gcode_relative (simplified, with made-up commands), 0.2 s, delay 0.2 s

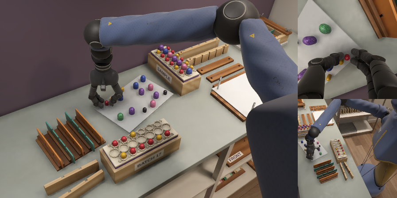R 830 221 34, 0 0 -100, 16 99 0, 18, tips 0 -21 177, 15 19 178, -15 20 178. Camera -24 235 866, 70 -16 -69, -18 -98 4

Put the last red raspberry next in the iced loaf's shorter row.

G91 G1 X0.0 Y0.0 Z0.0 A0.0 B0.0 C0.0 S7.5
M100 (index) 0.0 -3.7 0.1
M100 (middle) 0.0 1.6 0.2
